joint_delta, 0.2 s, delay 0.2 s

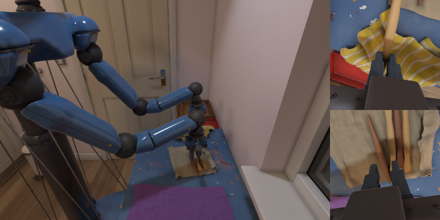R joints -26 34 68 0 -102 -76, 577 27 880, 0 0 -100, 98 21 0, 24. L joints 4 29 85 -1 -108 -85, 615 259 926, 10 2 -99, -98 -17 -10, 11. Torso joints 690. Base. Camera 494 -612 1504, -7 87 -48, 100 6 -5

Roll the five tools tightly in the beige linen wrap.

R486491487500520491497 L500500500500500500497
